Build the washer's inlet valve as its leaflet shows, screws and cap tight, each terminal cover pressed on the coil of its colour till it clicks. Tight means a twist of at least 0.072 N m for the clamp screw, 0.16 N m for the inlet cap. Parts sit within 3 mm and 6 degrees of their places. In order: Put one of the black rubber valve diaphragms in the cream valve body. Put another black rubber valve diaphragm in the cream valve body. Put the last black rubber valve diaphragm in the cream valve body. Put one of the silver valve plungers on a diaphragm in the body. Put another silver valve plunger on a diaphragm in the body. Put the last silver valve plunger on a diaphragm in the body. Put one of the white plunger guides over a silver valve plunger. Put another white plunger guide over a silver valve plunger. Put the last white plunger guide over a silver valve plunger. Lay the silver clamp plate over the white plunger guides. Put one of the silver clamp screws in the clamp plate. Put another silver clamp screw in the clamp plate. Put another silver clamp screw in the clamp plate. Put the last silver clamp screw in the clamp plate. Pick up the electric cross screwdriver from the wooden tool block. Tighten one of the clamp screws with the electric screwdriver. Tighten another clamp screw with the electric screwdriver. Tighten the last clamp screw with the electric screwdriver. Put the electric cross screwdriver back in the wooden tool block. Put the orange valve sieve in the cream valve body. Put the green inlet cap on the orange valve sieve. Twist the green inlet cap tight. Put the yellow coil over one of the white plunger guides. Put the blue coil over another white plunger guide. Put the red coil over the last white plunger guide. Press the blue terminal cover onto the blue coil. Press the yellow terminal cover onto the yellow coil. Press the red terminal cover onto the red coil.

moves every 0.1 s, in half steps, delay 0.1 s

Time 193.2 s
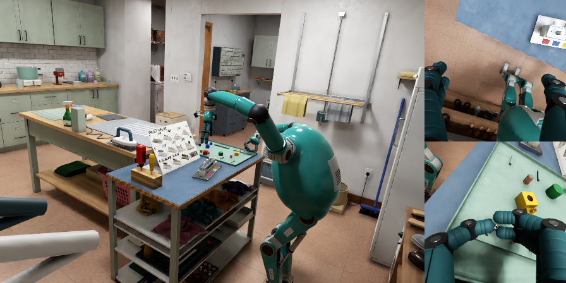C517 R587681802453556432412460527000t500490629i512506629m488508630e672627798 L503607626500600500523500597126t500575645i512426647m488426647e558562576

hold
R496506498501500498500
R494510498
R494514498
R497512501
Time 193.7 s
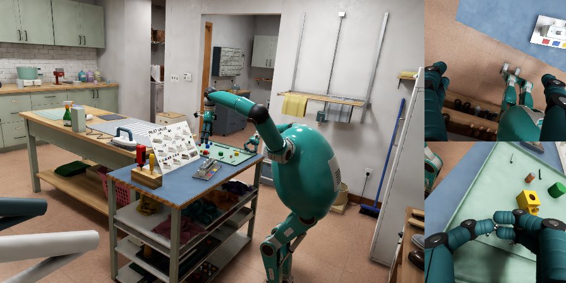C517 R587683802454557432412460526000t500490629i512506629m488508630e671628798 L503607626500600500523500597126t500575645i512426647m488426647e558562576

R500508500
hold
hold
hold
R502500501
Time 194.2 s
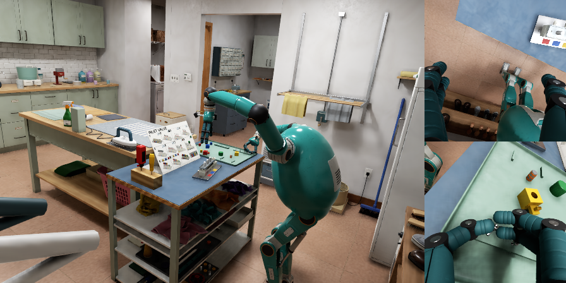C517 R587684802454557432412460526000t500490629i512506629m488508630e671629798 L503607626500600500523500597126t500575645i512426647m488426647e558562576

hold
R502502501
R502502501
R504502502
hold
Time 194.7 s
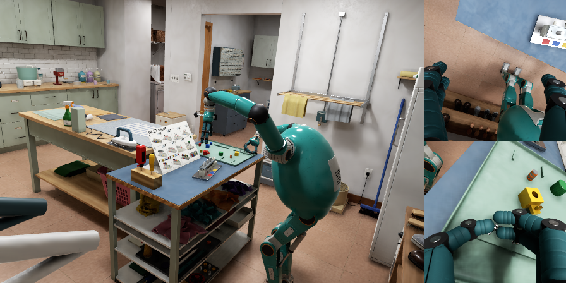C517 R587684802454557432412460526000t500490629i512506629m488508630e671629798 L503607626500600500523500597126t500575645i512426647m488426647e558562576

R504500502
hold
R504502502
hold
R504502502
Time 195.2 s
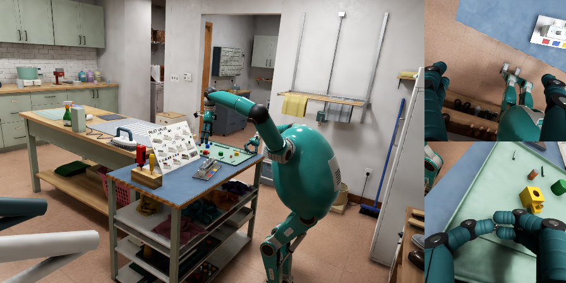C517 R588685802454557432412460527000t500490629i512506629m488508630e671629798 L503607626500600500523500597126t500575645i512426647m488426647e558562576

hold
R504502502
hold
hold
hold
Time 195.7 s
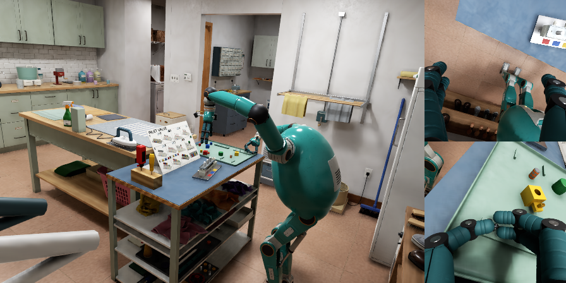C517 R588685803454557432412460527000t500490629i512506629m488509631e671629798 L503607626500600500523500597126t500575645i512426647m488426647e558562576

Rt500501500m500498499
Rt500500499m500499500
Rt500498500i500502500m500502500
Rt500497500i500503500m500503500
Rt500497500i500504500m500504500
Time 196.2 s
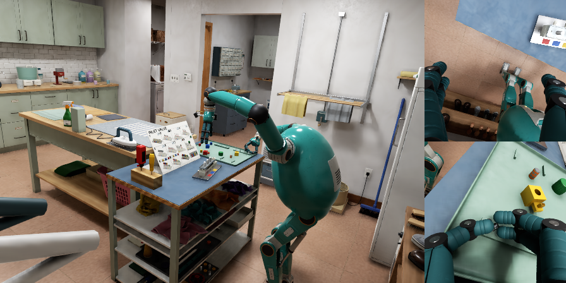C517 R589685803454557432412460526001t500490629i512506629m488509631e671629798 L503607626500600500523500597126t500575645i512426647m488426647e558562576

Rt500498500i500504501
Ri500504501m500501500
hold
hold
hold
R500482500
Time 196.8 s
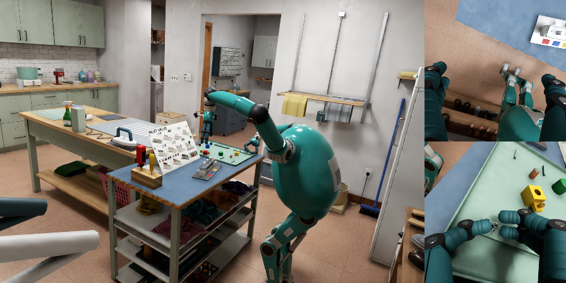C517 R589685803454557432412460527008t500487629i512512630m488513631e671629798 L503607626500600500523500597126t500575645i512426647m488426647e558562576

R500466500501500498500
R500458500509502493500
R500460500517504486500
R499464497528506475500
R497470497538510466500
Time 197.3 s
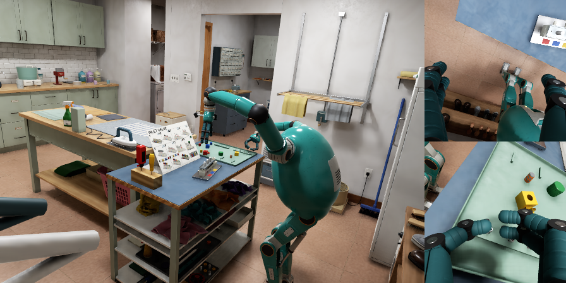C517 R589677803456564437410463525008t500487629i512512630m488513631e674622798 L503607626500600500523500597126t500575645i512426647m488426647e558562576

R497474497544510464500
R498478495544510462500e489454500
R498480495543512462500e473462502
R495478496544512462500
R495478496544510462500
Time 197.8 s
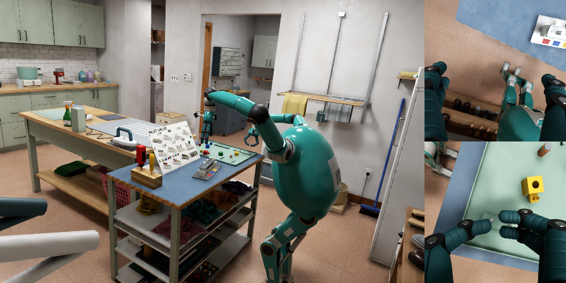C517 R589671802478593471404485524008t500487629i512512630m488513631e673609798 L503607626500600500523500597126t500575645i512426647m488426647e558561576

R495480496542510464500
R496486498527508479500
hold
R502500501501500498500
hold
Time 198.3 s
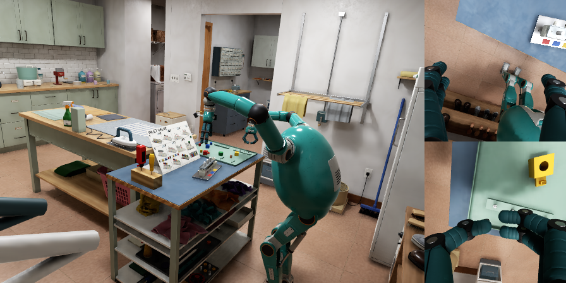C517 R588667803499600500404499529008t500487629i512512630m488513631e664607799 L503607626500600500523500597126t500575645i512426647m488426647e558561576

hold
Rt500499501i500501501
Rt500493507i500507507m500507506
Rt500475516i500526516m500526516
Rt500455517i500541516m500542516
